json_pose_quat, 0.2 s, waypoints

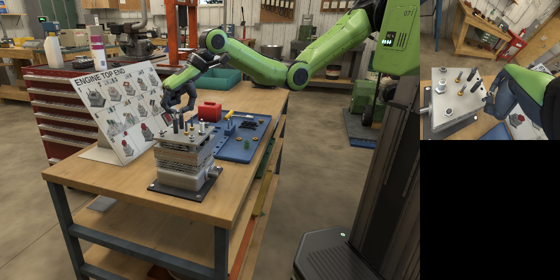R 732 -82 997, 6 2 -100, 99 15 6, 3, tips 17 33 106, 18 59 108, 6 44 65, -10 43 57. Base. Camera 822 623 1240, -23 -88 -42, -97 25 -1
{"arm": {"position": [0.732, -0.082, 0.997], "rotation": [0.015, 0.650, 0.759, 0.025], "gripper": 0.003, "thumb": [0.017, 0.033, 0.106], "index": [0.018, 0.059, 0.108], "middle": [0.006, 0.044, 0.065], "ring": [-0.010, 0.043, 0.057]}, "base": [0.000, 0.000, 0.000]}

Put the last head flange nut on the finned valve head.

{"arm": {"position": [0.732, -0.082, 0.986], "rotation": [0.017, 0.651, 0.758, 0.028], "gripper": 0.000, "thumb": [0.017, 0.036, 0.104], "index": [0.019, 0.053, 0.105], "ring": [-0.010, 0.042, 0.057]}}
